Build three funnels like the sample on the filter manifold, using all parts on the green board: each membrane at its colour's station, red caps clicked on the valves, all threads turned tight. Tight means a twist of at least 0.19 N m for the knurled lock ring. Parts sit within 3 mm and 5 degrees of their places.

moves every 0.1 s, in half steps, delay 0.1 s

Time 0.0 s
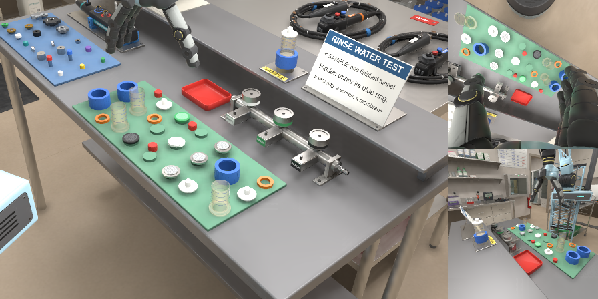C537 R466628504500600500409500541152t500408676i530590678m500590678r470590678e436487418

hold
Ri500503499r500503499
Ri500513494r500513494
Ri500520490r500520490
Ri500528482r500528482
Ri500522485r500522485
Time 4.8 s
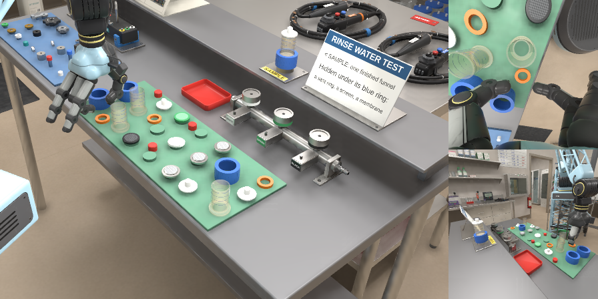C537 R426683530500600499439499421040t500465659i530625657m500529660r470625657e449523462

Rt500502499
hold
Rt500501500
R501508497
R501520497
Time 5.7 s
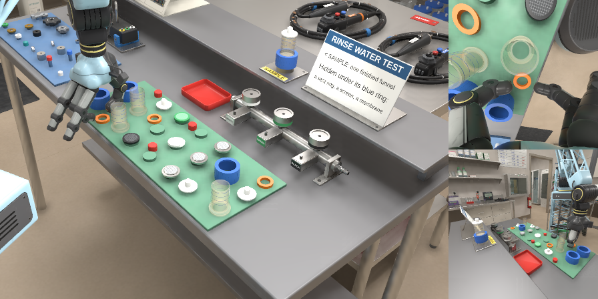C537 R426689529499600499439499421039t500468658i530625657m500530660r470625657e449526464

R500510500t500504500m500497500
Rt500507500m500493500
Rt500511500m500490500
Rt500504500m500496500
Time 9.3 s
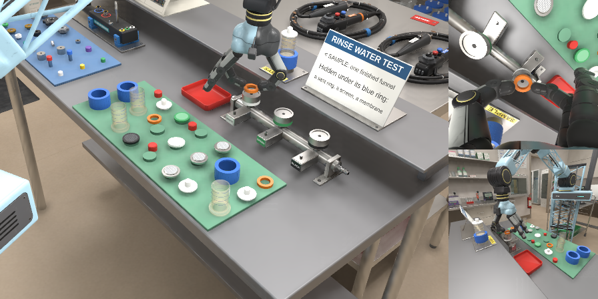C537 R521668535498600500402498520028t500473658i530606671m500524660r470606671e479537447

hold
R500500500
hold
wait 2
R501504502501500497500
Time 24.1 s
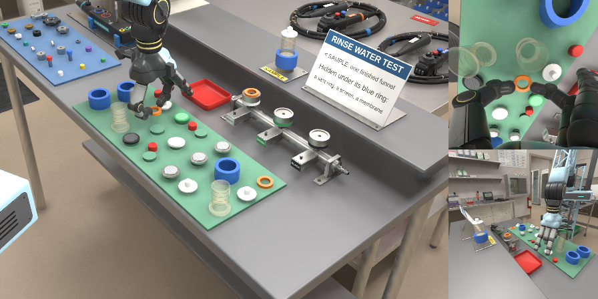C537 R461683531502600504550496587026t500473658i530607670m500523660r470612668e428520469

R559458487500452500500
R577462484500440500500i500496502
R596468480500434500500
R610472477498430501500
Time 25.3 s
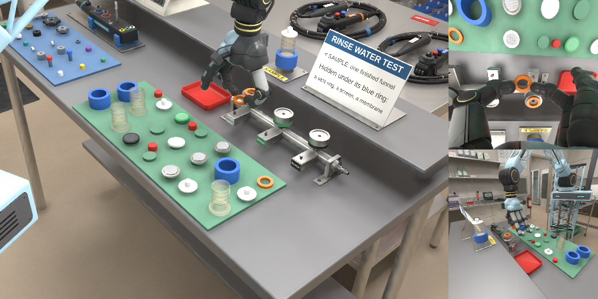C537 R517666519497600503429496571026t500474658i530600674m500523660r470609669e473523440

R588496482502434499500
R568502487500444500500
R552506488500458500500
R533508494501472497500
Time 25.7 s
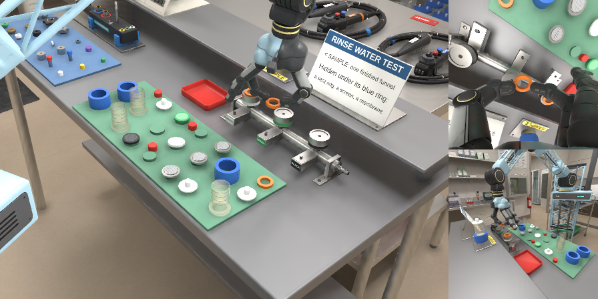C537 R535665514496600502406495532026t500474658i530600674m500523660r470609669e486531433

R517512498501486497500
R504512500
R502512499500500500500
R500508500
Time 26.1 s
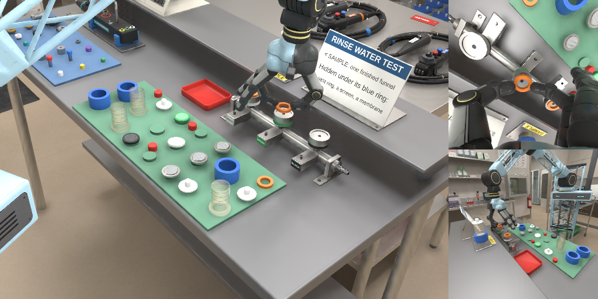C537 R540667513496600501402496520026t500474658i530600674m500523660r470609669e489535432

hold
hold
hold
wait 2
R500504504
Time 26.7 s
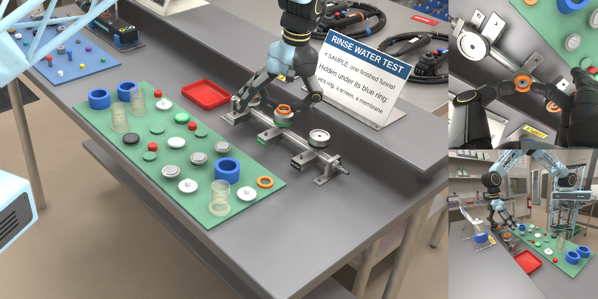C537 R540668513496600501402496520026t500474658i530600674m500523660r470609669e489535432

R501508506502500499500
R502512508
R501510506
R501508506
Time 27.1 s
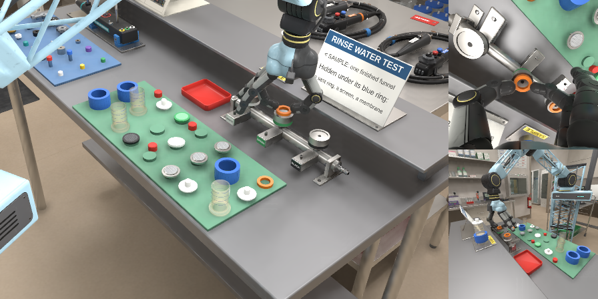C537 R540670515497600502402496520026t500474658i530600674m500523660r470609669e489536433

R499510503
R500508500
R499506498
R500506500
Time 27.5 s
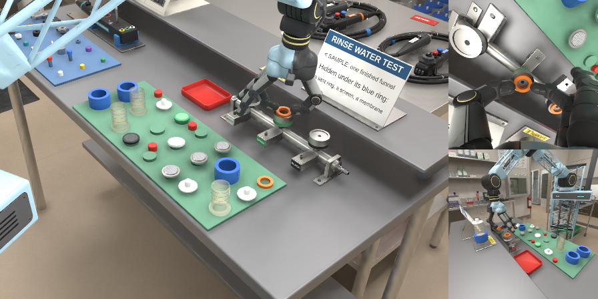C537 R540671515497600502402496520026t500473658i530600674m500523660r470609669e490537433

hold
hold
R501502497
hold
R501502497
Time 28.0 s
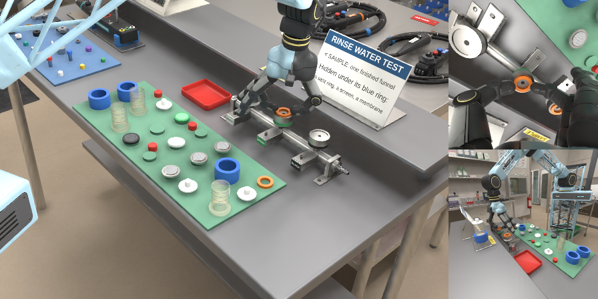C537 R541671515497600502402496520026t500474658i530600674m500523660r470609669e490538433

R501502497
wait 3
Rt500502499m500497499r500501499
R500500500t500499500m500499500r500501500
Rm500501500
Rr500501499
Rt500498500m500502500
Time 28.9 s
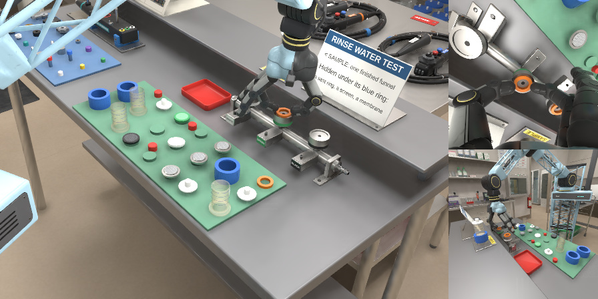C537 R541671515497600502402496520027t500473658i530600674m500523660r470608670e490538433

Rt500498500m500502500r500498501
Rt500496500m500504500
R500498500r500498502
R500492500499500498500r500499501
R499484498t500499500i500506497r500503498
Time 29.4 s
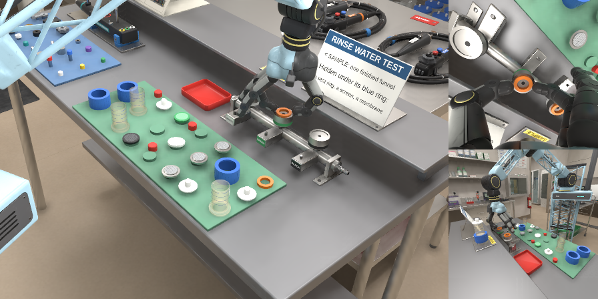C537 R541671515497600502402496520034t500470658i530600674m500527660r470608670e490538433

R489478501499498498500i500514491r500511492
R479480502t500503500i500524483m500498500r500518486
R456488507500494500500t500506500m500495500
R435498510500492500500t500502500i500511492m500497499r500507494
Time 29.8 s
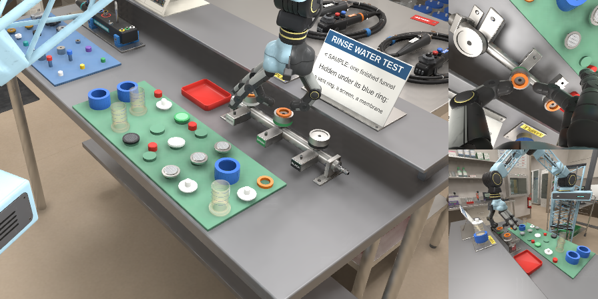C537 R538668515498600502402498519034t500470658i530617663m500527660r470620662e488535433

R409508512499488498500i500504497m500499500r500503497
R392512514499484498500t500502500m500498500
R381520516500482500500t500500499m500497499r500500499
R381522516500480500500t500500499m500499500r500501499
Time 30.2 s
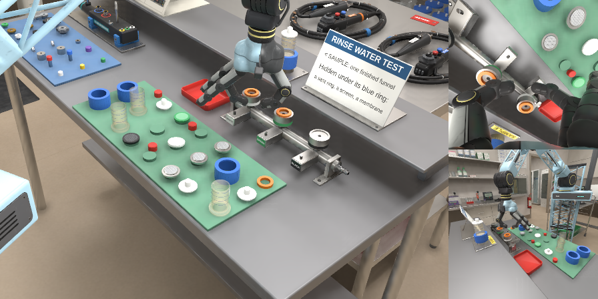C537 R520669518499600501400499510028t500473658i530624657m500524660r470624657e482529435

R381528516500482500500
R382528517500482500500t500502500i500498501m500497499r500499501
R395530515500486500500t500501500i500500499m500499500r500500501
R413530510500488500500i500501499
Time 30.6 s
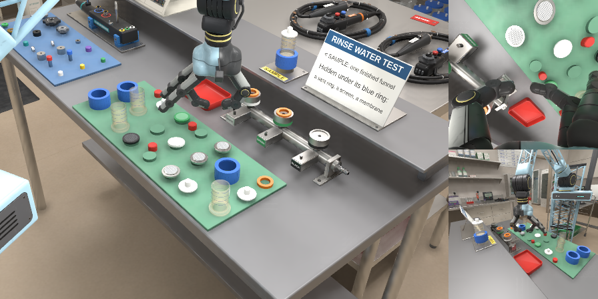C537 R496675522499600501400499497026t500473657i530623658m500522660r470624657e474525441

R440528507499492498500t500502501m500501501
R462526505t500502500
R480522501500498500500
R493518499
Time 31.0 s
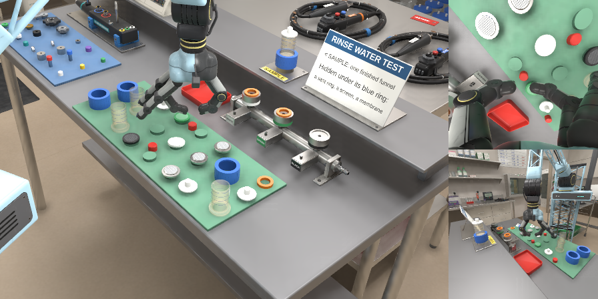C537 R485681523500600501400500492024t500475658i530625656m500522660r470625657e469525447

R500510500
hold
hold
hold
R500510500
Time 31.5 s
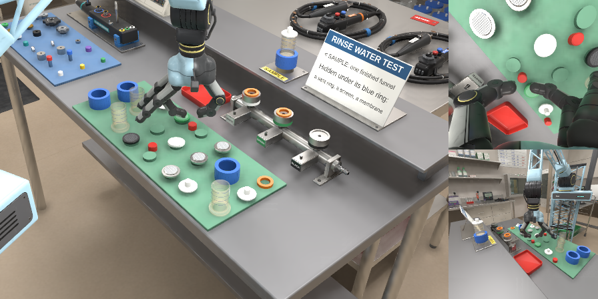C537 R484683523500600501400500492024t500475658i530625657m500522660r470625657e469526448

R500522500
R500530500
R501528502499500498500
R498520501
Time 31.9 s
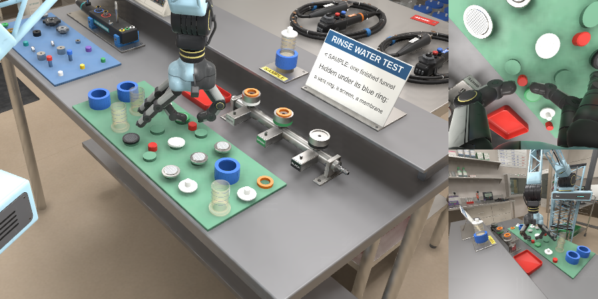C537 R485687523500600501400500492024t500475658i530625657m500522660r470625657e470528450

R498514501t500501500m500498500
R501506497500500500500t500505500m500495500
hold
R500500500m500495500
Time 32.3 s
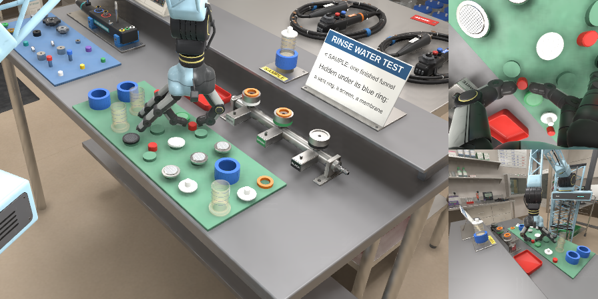C537 R485689523500600500400500492019t500477658i530625657m500520660r470625657e470530452

Rt500503500m500495500
Rt500498500m500499499
Rt500500499i500497503m500497498r500498502
Rt500501498i500493506m500495497r500493506
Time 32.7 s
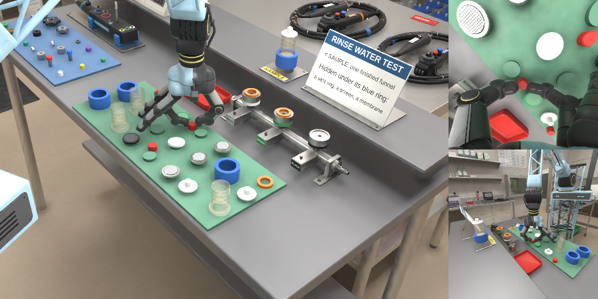C537 R484689524500600500400500492015t500479658i530625657m500517660r470625657e470530452

Rt500503499i500493506m500495498
Rt500503499i500492506r500492506
R500496500i500492506r500492506
R500490500i500492506r500492506
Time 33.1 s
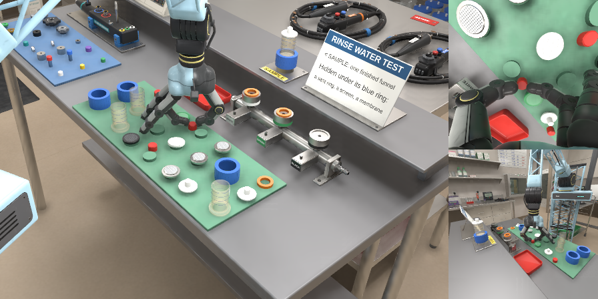C537 R484689524500600500400500492014t500479658i530617663m500516660r470617663e470530452

R502482499i500492505r500492505
R504476498i500492505r500492505
R511472492500502500500i500493505r500493504
R524472485500504500500i500492504r500492504
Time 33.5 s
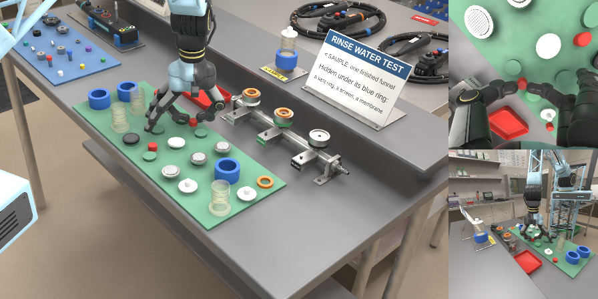C537 R485686523500600500400501492014t500478658i530607670m500516660r470607670e469528450

R541472476500508500500
R559474466501510502500i500498501r500496502
R578476454499512503500i500499500
R593476446498516501500
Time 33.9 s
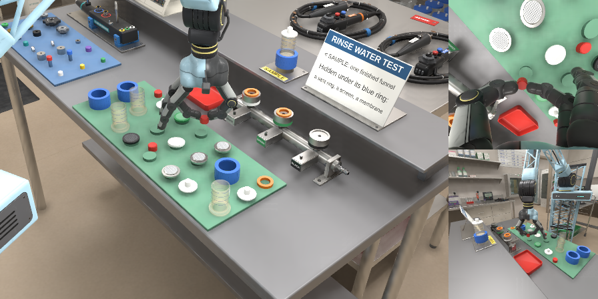C537 R494680518500600501400500498014t500478658i530601673m500516660r470600673e472525444

R600478442500518500500
R602478441500520500500
R604480440500522500500
R604482440500522500500
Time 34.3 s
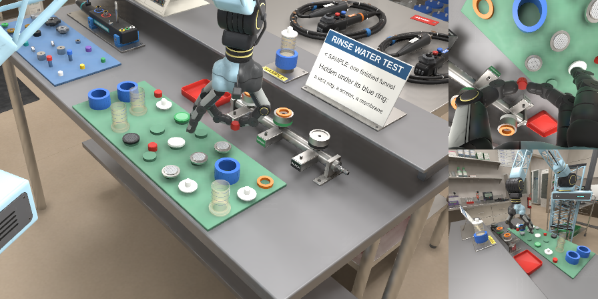C537 R514676506500600500401500510014t500478658i530600673m500516660r470600673e479523434

R601486439499522498500
R604488440499520498500
R597492444499518498500
R587496447500514500500
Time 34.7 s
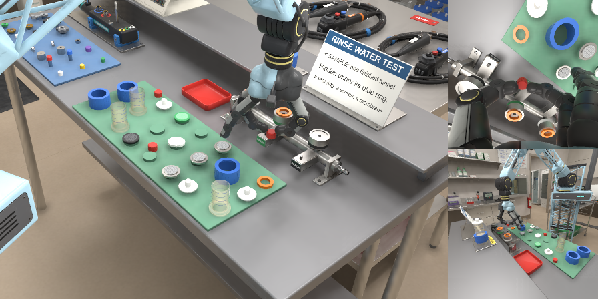C537 R534673493500600500403500525014t500478658i530600673m500516660r470600673e485524425

R570500458500512500500
R553504467500508500500
R535506481499506498500
R518510491
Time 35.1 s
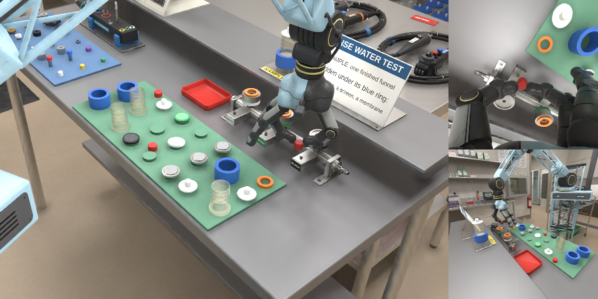C537 R547673485500600500405500532014t500478658i530600673m500516660r470600673e490528419

R505512497
R500512500
R500508500
hold
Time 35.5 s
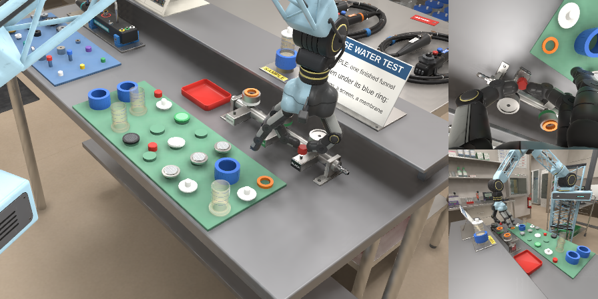C537 R549675484500600500406500533014t500478658i530600673m500516660r470600673e492529419

hold
hold
R497504499502500499500
R497510499
R499512498
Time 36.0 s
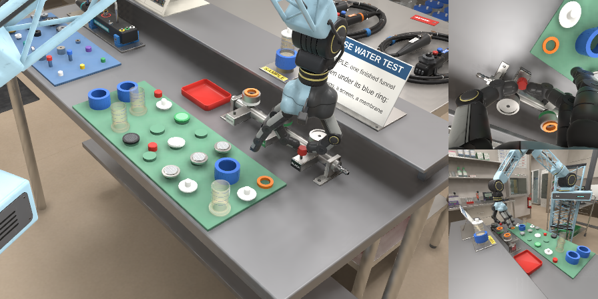C537 R549676484501600500406501533014t500478658i530600673m500516660r470600673e492529419

R500512500
R500508500
R500506500
hold
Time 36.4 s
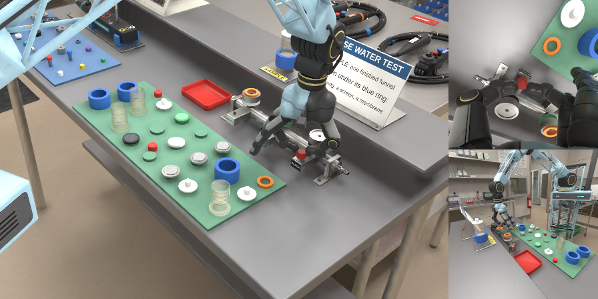C537 R549678484501600501406501533014t500478658i530600673m500516660r470600673e492531419

hold
hold
R500506500
R500512500
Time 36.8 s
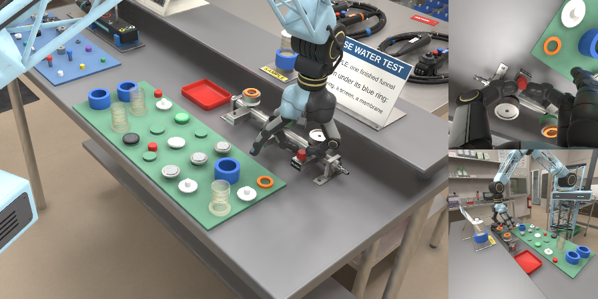C537 R549679484501600501406501533014t500478658i530600673m500516660r470600673e493531419

R500518500
R499516498
R499518498
R500518500
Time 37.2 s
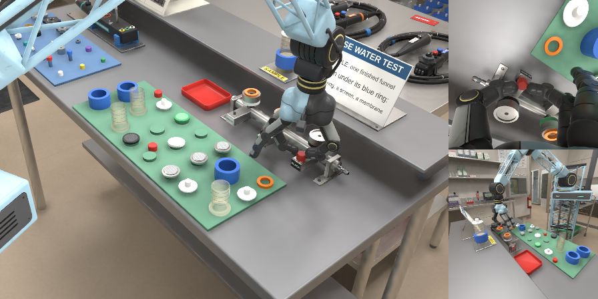C537 R549680484501600501406501533014t500479657i530600673m500516659r470600673e493532420

hold
hold
R498508501
R498500501
R500498500
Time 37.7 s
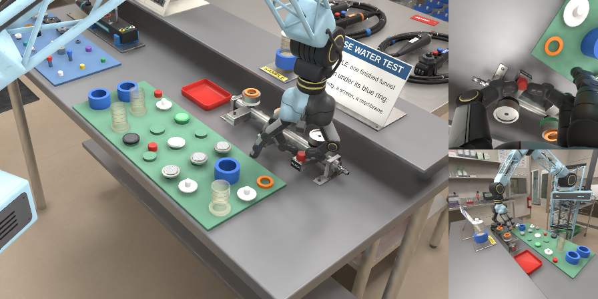C537 R549680484501600501406501533015t500479657i530600673m500516659r470600673e493532420

R500496500
R500496500
R500496500
R500496500
hold
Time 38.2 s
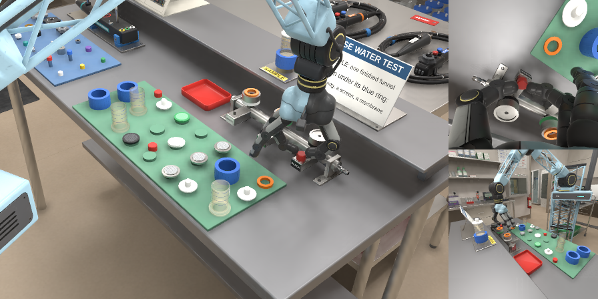C537 R549680484501600501406501533014t500479658i530600673m500516660r470600673e493531420

hold
Rt500502499m500497499
R500500500t500499500m500500499
Rm500501500
hold
Rt500498500m500502500
Rt500496500i500510494m500505500r500510494
Ri500517490m500506500r500515491
Rt500498500i500518488r500516490
R497492499i500515490r500513491
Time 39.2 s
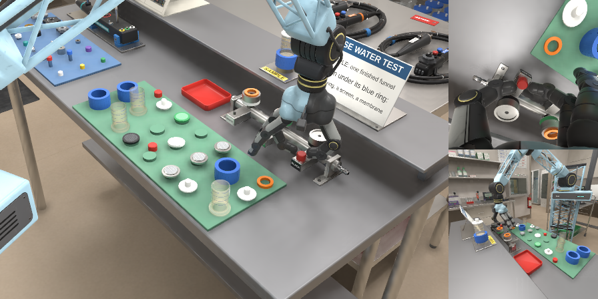C537 R549679484501600501406501533021t500476658i530608669m500520660r470608669e493531420

R496482500i500509493r500511492
R485476501500494500500i500506495
R471480504501488502500i500502498r500505496
R452484508501480502500
